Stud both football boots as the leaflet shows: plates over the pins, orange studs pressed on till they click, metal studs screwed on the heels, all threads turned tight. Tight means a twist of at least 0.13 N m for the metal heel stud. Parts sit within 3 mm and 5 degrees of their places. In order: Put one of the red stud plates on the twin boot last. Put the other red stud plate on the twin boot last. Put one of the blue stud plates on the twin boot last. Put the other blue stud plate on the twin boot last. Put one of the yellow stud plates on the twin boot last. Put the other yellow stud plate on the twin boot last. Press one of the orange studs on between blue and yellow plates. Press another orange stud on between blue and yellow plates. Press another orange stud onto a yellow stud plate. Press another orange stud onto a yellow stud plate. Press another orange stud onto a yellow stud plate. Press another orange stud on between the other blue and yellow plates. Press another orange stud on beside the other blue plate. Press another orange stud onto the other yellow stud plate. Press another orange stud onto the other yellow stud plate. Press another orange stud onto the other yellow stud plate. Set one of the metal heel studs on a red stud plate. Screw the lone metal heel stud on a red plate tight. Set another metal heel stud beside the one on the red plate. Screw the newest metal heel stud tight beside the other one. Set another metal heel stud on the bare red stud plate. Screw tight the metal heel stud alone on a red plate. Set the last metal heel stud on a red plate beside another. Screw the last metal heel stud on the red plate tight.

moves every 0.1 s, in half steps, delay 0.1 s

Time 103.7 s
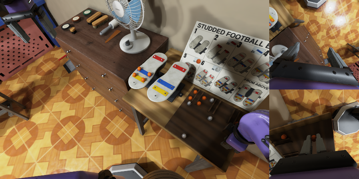C556 R570650284500600501429501430018e566571204 L404568360500600500401500489094e383507279

R404412569e535476561
R396424574
R390432578
R386440579
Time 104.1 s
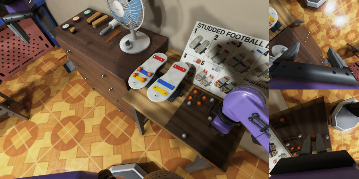C556 R555637296500600500429500430018e571567215 L404568360500600500401500489094e383507279

R383446581
R381452581
R381456583
R381462583
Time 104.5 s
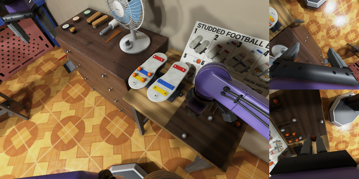C556 R536629309501600500429500430018e576563236 L404568360500600500401500489094e383507279

R381464585
R379468585
R379470587
R379474587
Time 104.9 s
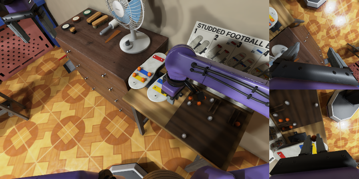C556 R520624321501600499429500430018e575559255 L404568360500600500401500489094e383507279

R379476587
R377480589
R379484585
R398490572
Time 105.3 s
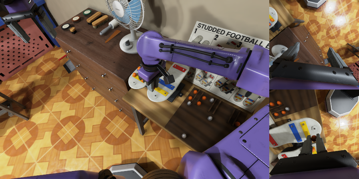C556 R499621336501600499429500430018e562552283 L404568360500600500401500489094e383507279

R419496558
R430504553e439502562
R432512551
R447514540
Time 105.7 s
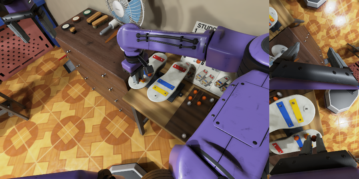C556 R486621345501600499429500430018e551551295 L404568360500600500401500489094e383506279

hold
hold
hold
hold
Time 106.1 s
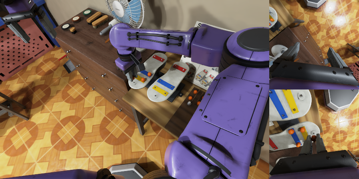C556 R482622348500600500429500430018e548551298 L403569360500600500401500489094e383506279

hold
hold
R500514502
R500530500
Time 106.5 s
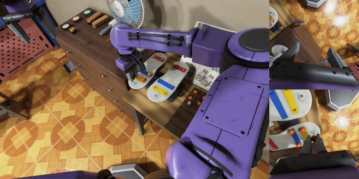C556 R482622348500600500429500430018e548552298 L403568360500600500401500489094e383506279

R502538500
R500538500
R500532500
R498526500
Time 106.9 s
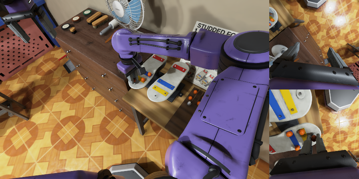C556 R482628348500600500429500430018e547553299 L404568360500600500401500489094e383506279

R500520500
R500516500
R500514500
R500514500
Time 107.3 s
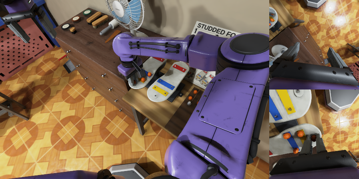C556 R482631348500600500429500430018e547555299 L404568360500600500401500489094e383506279

hold
hold
R500504500
R500498500
R500496500
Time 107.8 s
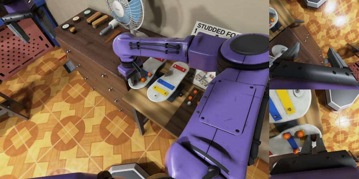C556 R482631348500600500429500430018e547555299 L404568359500600500401500489094e383506279

hold
hold
hold
R500496500500500500510
hold
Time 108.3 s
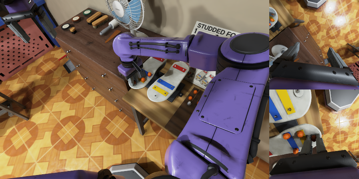C556 R482631348500600500429500430018e547554299 L404568360500600500401500489094e383506279

hold
hold
R500490500
R500474500e504496496
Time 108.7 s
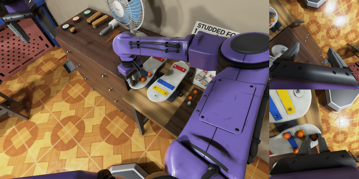C556 R482630348500600500429500430028e547554299 L403568360500600500401500489094e383506279

R506450498e513486489
R518432497e519480483
R546428496500498500503e535474469
R585442492e554482450
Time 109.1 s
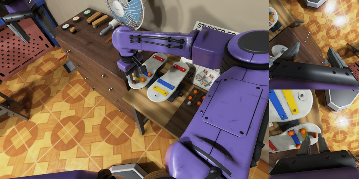C556 R484623348500600500429500430028e548553298 L403568360500600500401500489094e383507279

R617462491e569498433
R635480488500498500500e572510425
R643494489500496500500e568516421
R645506487e562518419
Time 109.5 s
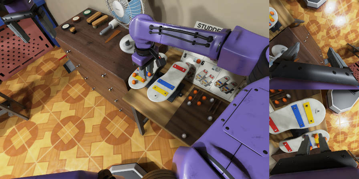C556 R501616347500600500430500429031e558551289 L404568360500600500401500489094e383507279

R643516487498496498500e556522418
R641522487498496498500
R641530489500494498500
R641538489
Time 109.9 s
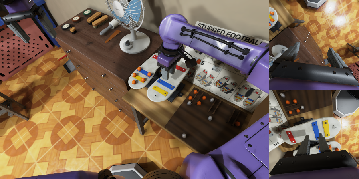C556 R526619345500600500432500427031e569555273 L403568360500600500401500489094e383507279

R639546489500496498500
R635554488500496498500
R629564490
R623574491500496500500
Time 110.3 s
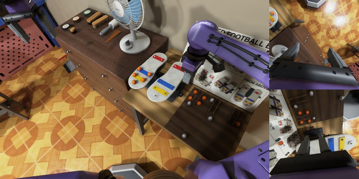C556 R548627343500600500433500425031e573558264 L404568360500600500401500489094e383507279

R613586491500496500500
R603598492
R583598492500496498500
R558584496
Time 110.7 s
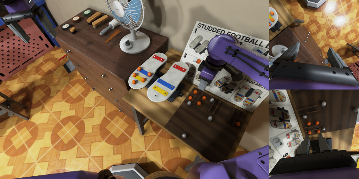C556 R565642342499600499435499424031e573560263 L404568360500600500401500489094e383507279

R536578497
R522582500
R514576499
R508552499
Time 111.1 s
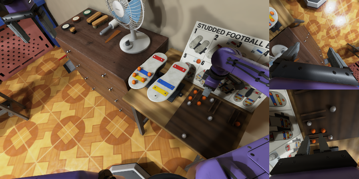C556 R570655341500600499436499423031e571561267 L403568360500600500401500489094e383507279

hold
R500508500
hold
hold
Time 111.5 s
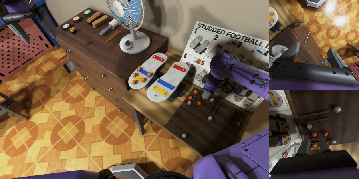C556 R570658341500600500436500423031e571562268 L404568360500600500401500489094e383507279

R502514500
R504528500
R504538498
R502540498e493518510
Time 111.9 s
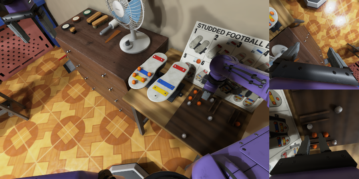C556 R571660341500600500436500424031e571562269 L404568360500600500401500489094e383507279

R500536500e493516510
R500530500
R500520500
hold
